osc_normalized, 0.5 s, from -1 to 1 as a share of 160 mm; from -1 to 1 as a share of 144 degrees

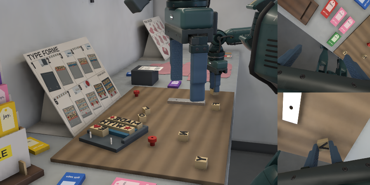R 154 -479 53, 0 -1 -100, 28 -96 1, 27. L 353 269 289, 0 0 -100, 18 -98 0, 110. Base. Camera 407 775 430, 5 -95 -30, -100 -4 -3

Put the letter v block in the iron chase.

[0.483, 0.268, 0.228, 0.001, -0.004, -0.054, 0.68, 0.000, 0.000, 0.000, 0.000, 0.000, 0.000, -1.00, 0.000, 0.000, 0.000]
